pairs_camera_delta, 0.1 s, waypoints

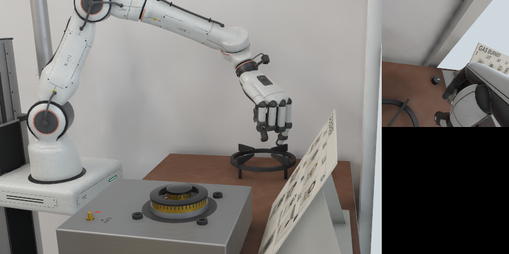R 230 30 1352, 3 96 27, 60 20 -77, 19, tips 22 38 177, 21 95 178, 9 62 105, -14 57 93, -30 56 84. Base. Camera 514, -4 -97 -24

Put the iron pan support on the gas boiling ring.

position x=+15 y=+7 z=+33 rotation rx=-0.3 ry=+0.4 rz=+0.1 grip=+26 thumb thumb_x=+0 thumb_y=-20 thumb_z=+0 index index_x=+0 index_y=+19 index_z=+0 middle middle_x=+0 middle_y=+0 middle_z=+1 ring ring_x=+0 ring_y=+0 ring_z=+1 little little_x=+0 little_y=+0 little_z=+0 | base forward=+0 left=+0 turn_left=-0.1
